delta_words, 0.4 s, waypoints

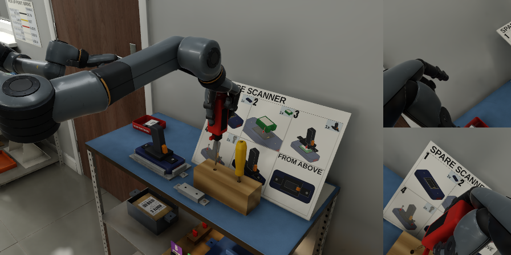R 74 368 772, -2 100 3, 67 -1 74, 36, tips 17 18 124, 26 70 125, 6 70 124, -14 43 56. L -252 376 1093, 49 86 11, -71 47 -52, 71, tips 17 13 122, 29 -105 124, 6 -43 75, -13 -40 67. Base. Camera 610, 0 46 89, 100 0 0

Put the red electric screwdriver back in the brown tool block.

R left 1 down 33 tipaway 0 close 15t504536489i499481494m500483493r500500500 L right 0 open 1t500500500i500500501m500500500r500500500 B500500500
